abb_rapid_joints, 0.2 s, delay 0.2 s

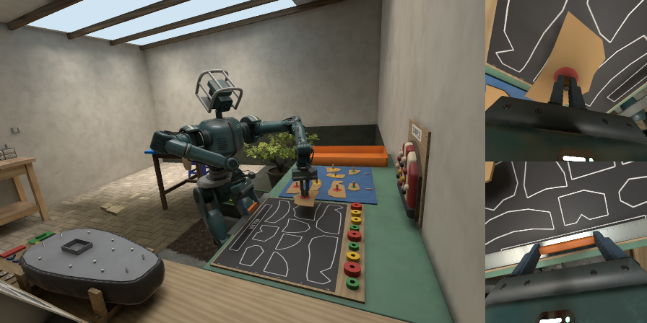R joints 107 45 -126 113 -108 48 -131, 488 -171 90, 37 16 -92, 44 -90 2, 100. L joints 97 12 -114 61 108 -74 3, 573 83 93, 0 0 -100, -68 -74 0, 11. Torso joints 398. Base. Camera 1281 -771 559, -78 57 -25, 60 79 -10
T_ROB_R: MoveAbsJ [107.5,45.3,-125.6,113.2,-107.6,47.5,-131.1], vmax, fine, tool0;
T_ROB_R: g_MoveTo 99.6;
T_ROB_L: MoveAbsJ [96.8,12.0,-114.3,61.2,107.6,-73.7,2.6], vmax, fine, tool0;
T_ROB_L: g_MoveTo 10.8;
Set_torso [397.6];
Set_base [0.0,0.0,0.0];

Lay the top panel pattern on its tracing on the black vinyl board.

T_ROB_R: MoveAbsJ [103.4,45.5,-124.4,111.8,-111.1,46.2,-131.0], vmax, fine, tool0;
T_ROB_R: g_MoveTo 87.0;
T_ROB_L: MoveAbsJ [94.0,11.4,-114.9,60.1,105.9,-71.2,2.7], vmax, fine, tool0;
T_ROB_L: g_MoveTo 0.0;
Set_base [-0.1,0.2,0.0];
